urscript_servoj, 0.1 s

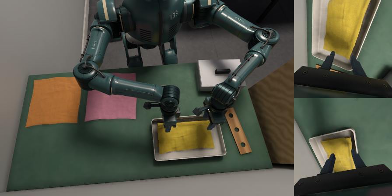R joints 102 19 -97 88 -94 83 -14, 533 -51 79, 28 -3 -96, -95 12 -28, 50. L joints 97 32 -92 89 84 -82 -39, 560 133 77, 28 -3 -96, -96 10 -28, 50. Torso joints 256. Base. Camera 653 -156 798, -34 6 -94, 20 98 -1
servoj([1.7771, 0.3403, -1.6970, 1.5388, -1.6491, 1.4487, -0.2401]) # right
rq_move(139) # right
servoj([1.7005, 0.5626, -1.6114, 1.5514, 1.4583, -1.4263, -0.6743]) # left
rq_move(139) # left
set_torso([0.256])
set_base([0.000, 0.000, 0.0000])

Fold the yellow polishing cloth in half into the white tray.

servoj([1.7845, 0.3225, -1.6696, 1.4486, -1.5795, 1.4903, -0.3193]) # right
servoj([1.7160, 0.5172, -1.5915, 1.4497, 1.5266, -1.4873, -0.7378]) # left
set_base([0.000, 0.000, 0.0004])
